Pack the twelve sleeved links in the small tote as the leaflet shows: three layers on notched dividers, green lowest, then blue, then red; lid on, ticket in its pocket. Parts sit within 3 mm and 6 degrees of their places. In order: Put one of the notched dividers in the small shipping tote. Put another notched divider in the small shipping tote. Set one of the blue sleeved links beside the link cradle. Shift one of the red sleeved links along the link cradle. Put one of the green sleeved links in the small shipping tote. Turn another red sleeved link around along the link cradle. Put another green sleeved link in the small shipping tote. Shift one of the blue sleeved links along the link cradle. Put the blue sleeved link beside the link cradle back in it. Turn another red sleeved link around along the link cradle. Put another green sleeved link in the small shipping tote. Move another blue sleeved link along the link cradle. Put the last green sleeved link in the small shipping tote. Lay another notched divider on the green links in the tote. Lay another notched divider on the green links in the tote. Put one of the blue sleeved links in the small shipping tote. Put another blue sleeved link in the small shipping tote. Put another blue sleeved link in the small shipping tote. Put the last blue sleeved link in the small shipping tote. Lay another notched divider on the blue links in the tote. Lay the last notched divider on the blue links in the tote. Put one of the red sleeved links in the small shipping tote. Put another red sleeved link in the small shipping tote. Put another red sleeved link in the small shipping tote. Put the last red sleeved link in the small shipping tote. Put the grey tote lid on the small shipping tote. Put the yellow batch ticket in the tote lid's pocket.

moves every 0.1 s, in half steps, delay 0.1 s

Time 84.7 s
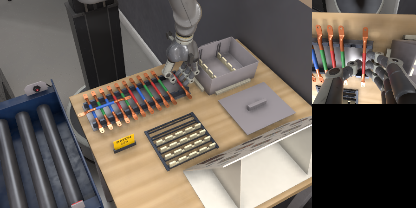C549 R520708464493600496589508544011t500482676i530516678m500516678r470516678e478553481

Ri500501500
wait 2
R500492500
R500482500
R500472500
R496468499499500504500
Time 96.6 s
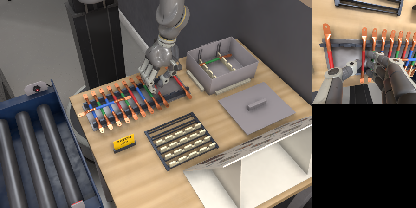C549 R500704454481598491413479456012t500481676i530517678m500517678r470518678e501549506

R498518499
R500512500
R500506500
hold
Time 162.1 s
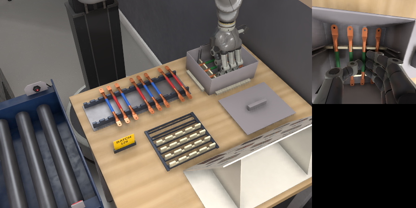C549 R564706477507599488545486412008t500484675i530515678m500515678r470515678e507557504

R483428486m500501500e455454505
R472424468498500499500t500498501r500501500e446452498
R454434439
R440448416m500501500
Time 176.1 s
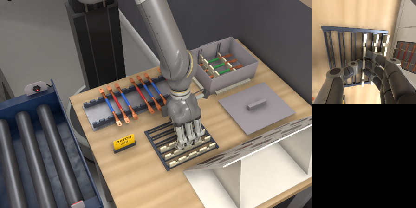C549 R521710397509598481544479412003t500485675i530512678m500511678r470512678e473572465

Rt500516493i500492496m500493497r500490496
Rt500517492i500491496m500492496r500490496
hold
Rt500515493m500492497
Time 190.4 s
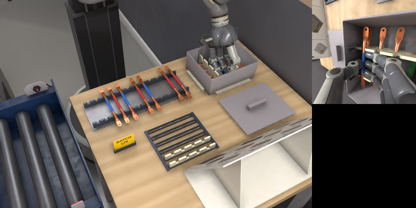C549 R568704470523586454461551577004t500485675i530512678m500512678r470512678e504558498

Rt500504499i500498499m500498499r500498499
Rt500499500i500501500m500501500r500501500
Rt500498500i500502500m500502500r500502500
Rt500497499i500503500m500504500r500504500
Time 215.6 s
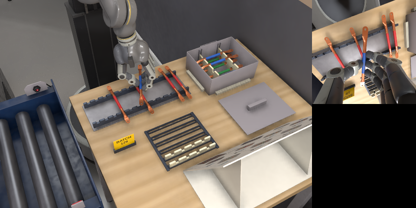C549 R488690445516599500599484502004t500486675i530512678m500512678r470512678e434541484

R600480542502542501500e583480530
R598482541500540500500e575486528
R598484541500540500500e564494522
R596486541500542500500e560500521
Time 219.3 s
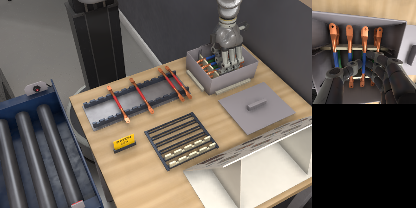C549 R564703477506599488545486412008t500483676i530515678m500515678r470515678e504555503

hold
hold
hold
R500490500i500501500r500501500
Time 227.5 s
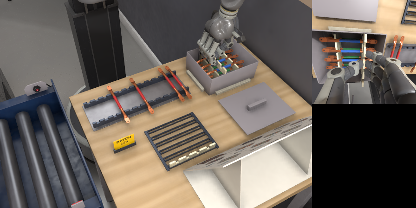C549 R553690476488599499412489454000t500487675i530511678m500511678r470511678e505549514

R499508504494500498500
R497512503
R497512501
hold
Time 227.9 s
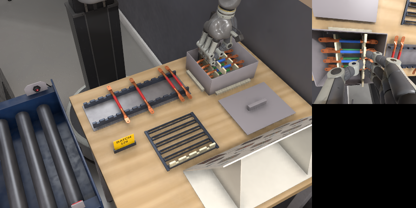C549 R553692476490599495411488455000t500487675i530511678m500511678r470511678e506549516

hold
R500500500
hold
R500502500
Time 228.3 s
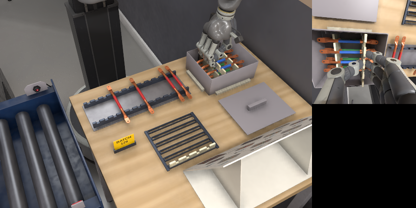C549 R553693476490599495412488455000t500487675i530511678m500511678r470511678e506549515

R500510500
R500520500
R500522500
R500518500501500498500
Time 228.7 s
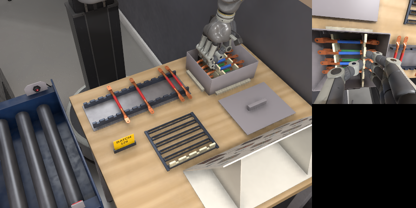C549 R553696476489599495412488455000t500487675i530511678m500511678r470511678e507551515

R500510500
Rt500513494i500493497m500493497r500493497
Rt500504498i500498499m500497499r500498499
Rt500499500i500501500m500501500r500501500
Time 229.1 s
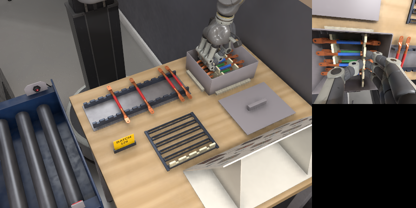C549 R553697476490599495411489455001t500487675i530511678m500511678r470511678e508552514

Rt500498500i500502500m500502500r500502500
Rt500497500i500503500m500503500r500503500
Rt500496500i500504500m500504500r500504500
Ri500503500r500503500
Rt500498500m500503500r500503500
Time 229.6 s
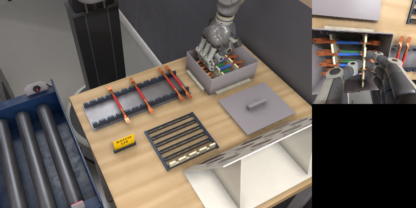C549 R553698476490599495411489455007t500484675i530514678m500514678r470514678e508552514

Rt500499500i500501500
Rt500499500i500501500
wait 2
R500490500e493496496
R502478501
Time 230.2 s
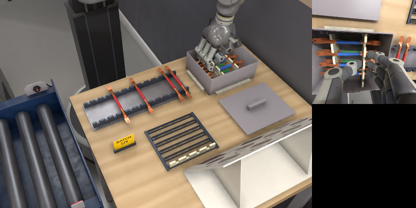C549 R553698476490599495411489455012t500481675i530517678m500517678r470517678e508552514

R502466501
R503460497500498500500
R498460480499488502500
R491466455499478502500
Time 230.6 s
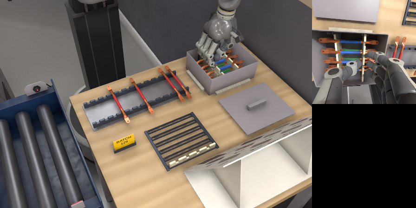C549 R553691476491599495412489454012t500481675i530517678m500517678r470517678e505548515

R481474427499464502500
R474482402499452504500
R468492387497446503500
R468500383497444501500
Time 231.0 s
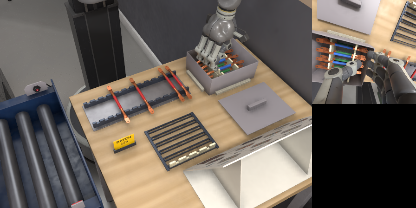C549 R550685461490599492427487433012t500481675i530517678m500517678r470517678e500547509

R466504382497444501500
R466510382496442501500
R468514383496442501500
R467516385496444501500
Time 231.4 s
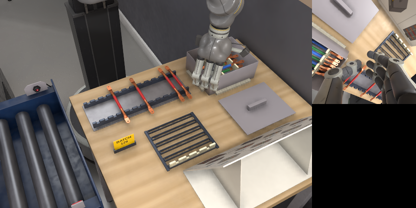C549 R542686434494599486463485408012t500481675i530517678m500517678r470517678e493551495

R466520382496444499500
R465524384494444498500
R465530386494444498500e444552424
R468534389496446499500
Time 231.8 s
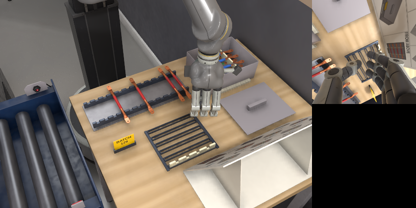C549 R535690408500598482505482402012t500481675i530517678m500517678r470517678e484560479

R470542401497454497500
R477546421497462497500
R486540450497476497500
R495530475497488497500
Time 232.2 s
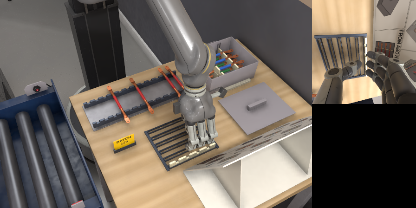C549 R528699387507598482539481410013t500481675i530517678m500517678r470517678e474575464

R500516494
hold
hold
R502510501
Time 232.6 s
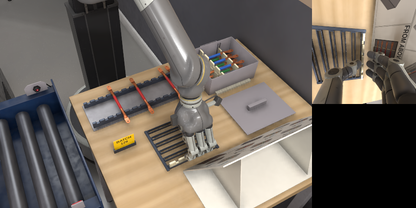C549 R528703384510598482544479413013t500481675i530517678m500517678r470517678e472579461

R502520501
R502524501
R500522500
R499520502
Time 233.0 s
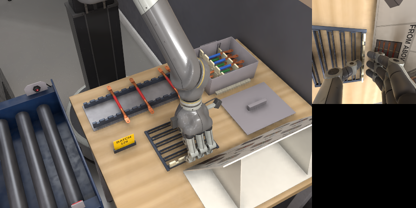C549 R528706383510598481544479413013t500481675i530517678m500517678r470517678e473581461

R500518500
R500510500
Rt500499501
Rt500502501i500496500m500496500r500496500
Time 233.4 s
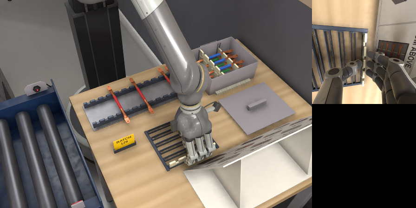C549 R528710384510598481544479413011t500483675i530517678m500517678r470517678e474583460

Rt500502501i500495500m500495500r500495500
Rt500503501m500495500r500495500
Rt500503501i500495500m500495500r500495500
Rt500499501i500495500m500495500r500495500
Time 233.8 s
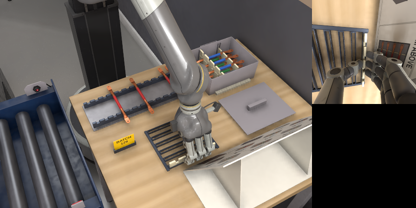C549 R528710384510598481544479413004t500486675i530513678m500513678r470513678e474584460

Rt500502499i500498499m500498499r500498499
Rt500510495i500496497m500495497r500495497
Rt500517492i500493496m500492496r500493496
Rt500518491i500492496m500491496r500491496
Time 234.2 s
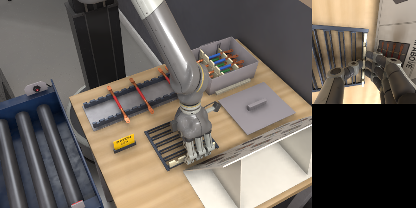C549 R528710384510598481544479413002t500486675i530511677m500511678r470511678e474583460

hold
Ri500491497
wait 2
R500492500
R500480500
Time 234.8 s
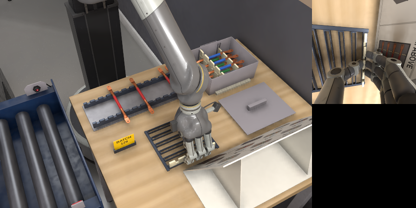C549 R528710384510598481544479413000t500487675i530511678m500511678r470511678e474584460

R503466505499498502500
R506454514499494502500
R518444543502482501500
R530438570501468503500
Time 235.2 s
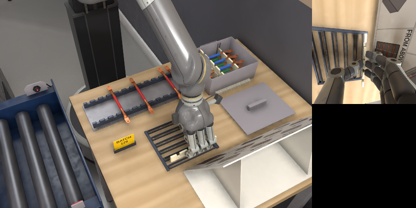C549 R529702386510598481547479414000t500487675i530511678m500511678r470511678e473578462

R540440594501458504500
R547448609501452503500
R550458614501450503500e492446533
R551464619501448504500e496454532
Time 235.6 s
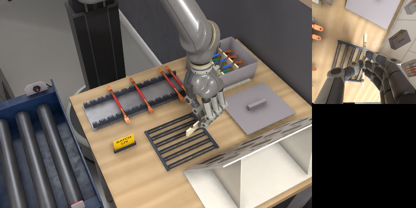C549 R538690408514598485573480435000t500487675i530511678m500511678r470511678e471563470

R553468619501448504500
R555472620501446504500
R552478621501446504500
R550482621501448504500
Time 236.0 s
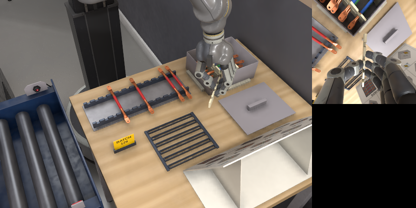C549 R550683434516598490593482469000t500487675i530511678m500511678r470511678e472553478

R552484621501448504500
R554488622499446502500
R554492622499446502500
R551498619499448504500
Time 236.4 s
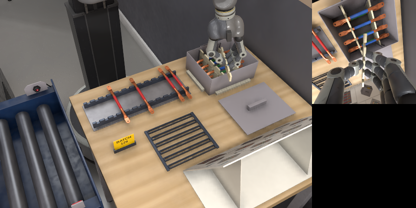C549 R562680461516599495598484510000t500487675i530511678m500511678r470511678e476549484

R548510607497452501500
R540520594500458500500
R526524563500472500500e528520498
R513524531500486500500
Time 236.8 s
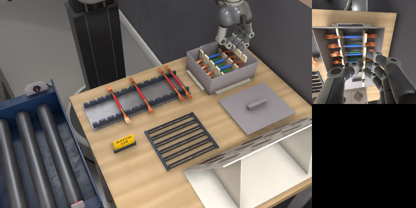C549 R571682484516599500590486542000t500487675i530511678m500511678r470511678e484550488

R505516510
hold
hold
hold
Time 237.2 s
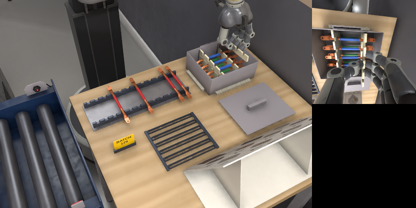C549 R573685486516599500588486546000t500487675i530511678m500511678r470511678e487552488

R498510499
R498518499
R497516501
R499510504
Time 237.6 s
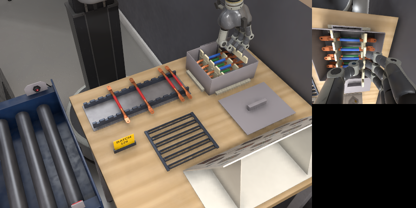C549 R572688486516599500588486545000t500487675i530511678m500511678r470511678e488553487

R499508504502500501500
R499506504504500501500
R500506500505500504500
R501506498507500504500
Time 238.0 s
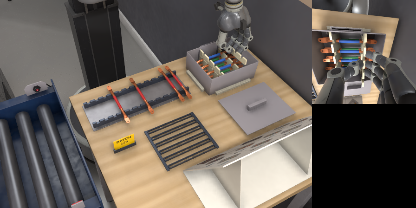C549 R572689487515599502588486545000t500487675i530511678m500511678r470511678e488555486

R501508498508500502500
R499510497
R499512497
R501510498
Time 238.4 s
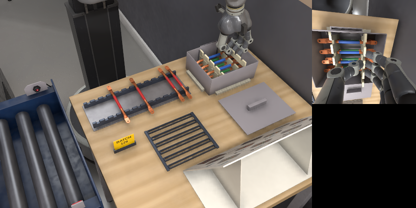C549 R572691486513599506588486545000t500487675i530511678m500511678r470511678e489558483

R501506498
hold
hold
hold
R500512500499500502500
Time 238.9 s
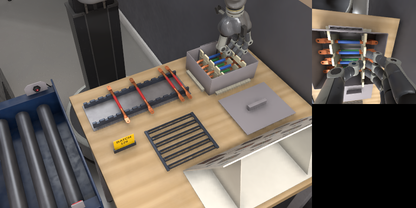C549 R572693486513599506588486545000t500487675i530511678m500511678r470511678e489559483

R500524500
R502524501
R500516500
hold
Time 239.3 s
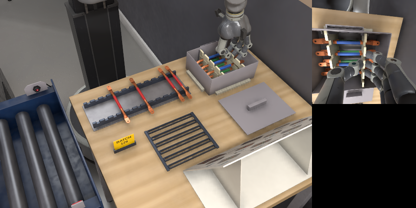C549 R572697486512599506589487545000t500487675i530511678m500511678r470511678e491561483

R500502500t500512494i500493497m500493497r500493497
R500502500t500504498i500498499m500498499r500498499
Rt500499500i500501500m500501500r500501500
Rt500498500i500502500m500502500r500502500
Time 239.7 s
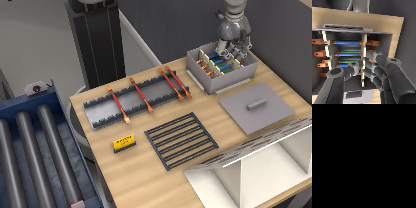C549 R572697486512599506588486545002t500486675i530512678m500512678r470512678e492562482

Rt500497500i500503500m500503500r500503500
Ri500503500m500503500r500503500
Rt500498500
Ri500502500m500502500r500502500
Rt500498500i500502500m500502500
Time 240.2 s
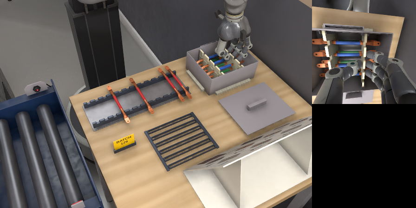C549 R572698486512599506588486545009t500483675i530515678m500515678r470515678e492562482

Rt500498501r500501500
hold
Rr500501500
hold
R500498500
R498490499
R496480499
R494466498
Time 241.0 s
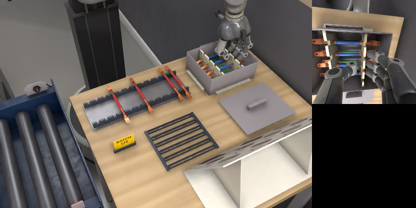C549 R572697486512599506588487545012t500481676i530517678m500517678r470517678e491561483

R487456494
R465456485498500506500
R438464472496500511500
R414474460493500517500
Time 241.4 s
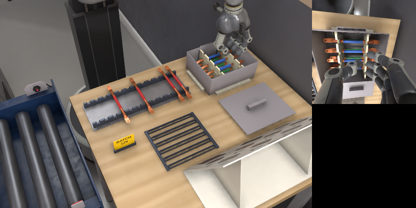C549 R568688484511599505589488545012t500481676i530517678m500517678r470517678e486555484

R394484452491500520500e459466510
R385494447489500522500e462472509
R383502446489500522500
R383510446491500522500
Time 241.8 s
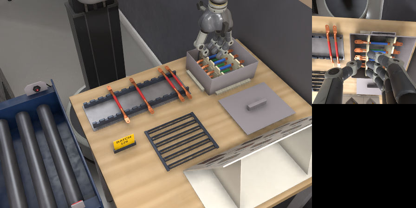C549 R546684474498600498589503545012t500481676i530517678m500517678r470517678e477547487

R383514446488500524500
R385520447488500524500
R385522447489502522500
R385530447489502522500
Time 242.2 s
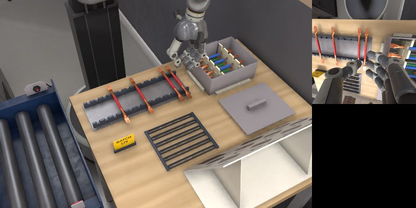C549 R520687462482598491587520544012t500481676i530517678m500517678r470517678e472543488

R388536450489500522500
R401544456490500520500e511522478
R418548462490500518500e515530473
R445544474494500513500
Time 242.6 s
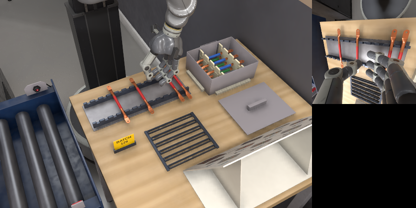C549 R496695451468593484583536542012t500481676i530517678m500517678r470517678e472546486

R474536490
R492520498
R498506499497498501500
hold
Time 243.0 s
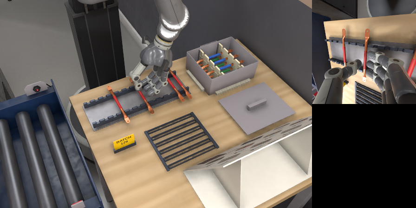C549 R488702448463591482581542541012t500481676i530517678m500517678r470517678e474551482

R500500500
R500502500
R498508499
R496514499
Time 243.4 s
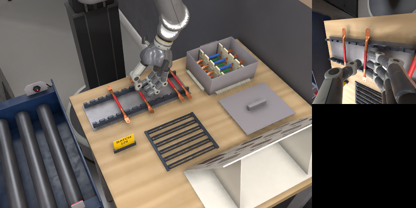C549 R488702448462591481581542541012t500481676i530517678m500517678r470517678e475551482

R497518497
R497520497
R496518499
R496516499
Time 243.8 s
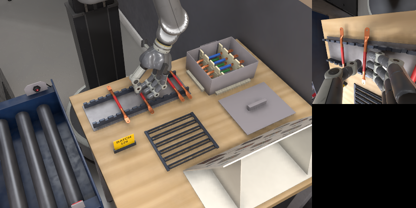C549 R487706447462591481581542541012t500481676i530517678m500517678r470517678e476554480

hold
hold
R500500500
Rt500505500i500496500m500495500r500496500
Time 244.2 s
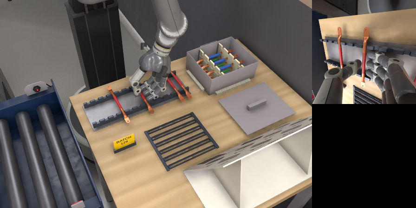C549 R486708447462591481581542541012t500481676i530517678m500517678r470517678e477555479

hold
Rt500505500i500496500r500496500
Rt500500499i500496500m500499500r500495500
Rt500503499i500499500m500498500r500499500
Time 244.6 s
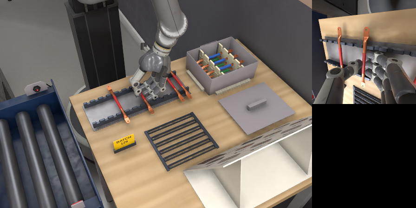C549 R486708447462591481581542541006t500484676i530514678m500514678r470514678e477555479

Rt500509496i500497498m500495498r500497498
Rt500515494i500495497m500493497r500495497
Rt500517493i500493497m500492497r500493497
hold
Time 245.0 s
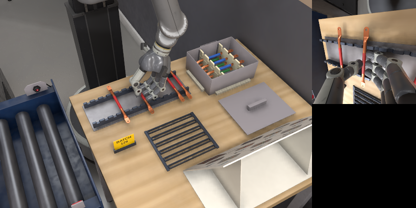C549 R486708447462591481581542541004t500485676i530513677m500513678r470513677e477555479

Rt500515494m500492497
hold
Rt500514494
hold
R500496500
R500488500
R502476501
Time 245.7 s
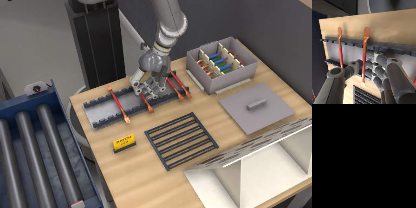C549 R486708447462591481581542541004t500486676i530513678m500513678r470513678e477555479

R506466502500498500500
R523456507500488500500
R548446515502474501500
R572442525501460503500
